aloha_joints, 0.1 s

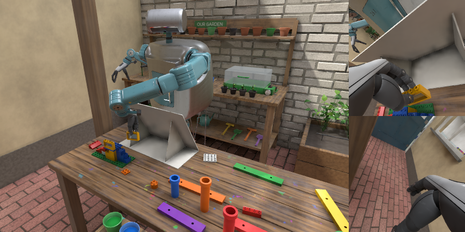R joints -49 19 92 121 86 -83 -28, 98 -580 216, -1 0 -100, 97 -26 0, 96, tips 15 -12 123, 21 106 124, 4 106 125. L joints 99 35 -110 81 132 -77 -103, 453 168 162, -1 1 -100, 72 69 0, 8, tips 9 -36 123, 27 -56 125, 7 -62 127. Torso joints 292. Base. Camera 921 1029 654, -59 -70 -40, -76 65 -2
[1.725, 0.618, -1.915, 1.409, 2.306, -1.336, -1.791, 0.08, 0.009, -0.036, 0.123, 0.027, -0.056, 0.125, 0.007, -0.062, 0.127, -0.856, 0.325, 1.599, 2.107, 1.495, -1.455, -0.492, 1.00, 0.015, -0.012, 0.123, 0.021, 0.106, 0.124, 0.004, 0.106, 0.125, 0.292, 0.000, 0.000, 0.000]

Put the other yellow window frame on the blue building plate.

[1.693, 0.420, -1.886, 1.209, 2.302, -1.446, -1.918, 0.00, 0.018, -0.070, 0.105, 0.023, -0.046, 0.121, 0.005, -0.037, 0.113, -0.854, 0.324, 1.594, 2.105, 1.492, -1.453, -0.494, 1.00, 0.015, -0.012, 0.123, 0.021, 0.106, 0.124, 0.004, 0.106, 0.125, 0.293, 0.000, 0.000, 0.000]
